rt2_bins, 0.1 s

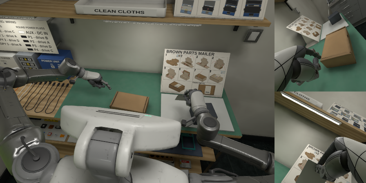R 576 -235 1048, 74 20 -65, 66 2 75, 0, tips 19 49 131, 18 59 135, 7 48 68, -11 46 60. L 671 274 950, 5 -12 -99, -35 93 -13, 0, tips 27 -85 102, 31 -118 131, 5 -43 71, -10 -41 63. Base. Camera -44 -56 1661, 71 9 -70, 12 -99 0

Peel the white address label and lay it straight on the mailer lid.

0 131 146 128 128 123 125 255 128 128 128 128 128 128 128 128 128 128 128 128 128 128 128 128 128 128 255 128 128 128 128 128 128 128 128 128 128 128 128 128 128 128
